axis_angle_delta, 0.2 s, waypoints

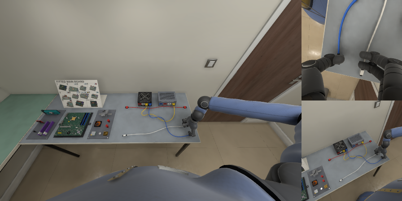R 501 -338 836, 1 0 -100, 97 23 1, 36, tips 0 -30 158, 15 29 160, -15 28 160. Base. Camera 132 -9 1700, 64 0 -77, -1 -100 0

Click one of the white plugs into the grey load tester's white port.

position: 2.9 -1.2 0.3; rotation: 0.02 -0.15 -0.99 3.0; thumb: 0.0 0.0 0.0; index: 0.0 0.0 0.0; middle: 0.0 0.0 0.0
base: 0.0 0.0 0.0
